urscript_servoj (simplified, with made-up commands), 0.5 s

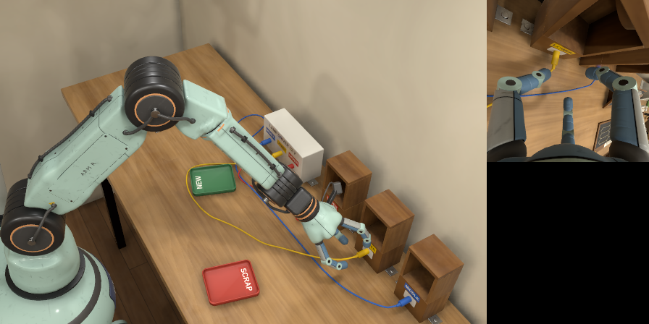R joints 20 33 105 66 -12 10, 576 -280 96, 52 -43 -74, -25 -90 35, 62, tips 0 -38 147, 35 19 147, -33 20 147. Torso joints 290. Base. Camera -18 -844 1155, 35 62 -71, 87 -49 -1
servoj([0.3568, 0.5732, 1.8383, 1.1466, -0.2122, 0.1660])
rq_move(144)
set_thumb([0.000, -0.038, 0.147])
set_index([0.035, 0.019, 0.147])
set_middle([-0.033, 0.020, 0.147])
set_torso([0.290])
set_base([0.000, 0.000, 0.0000])

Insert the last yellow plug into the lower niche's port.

servoj([0.4157, 0.3396, 2.0423, 1.1791, -0.1636, 0.0886])
rq_move(146)
set_thumb([0.000, -0.039, 0.146])
set_index([0.034, 0.019, 0.146])
set_middle([-0.034, 0.019, 0.147])
set_base([0.000, 0.000, 0.0003])
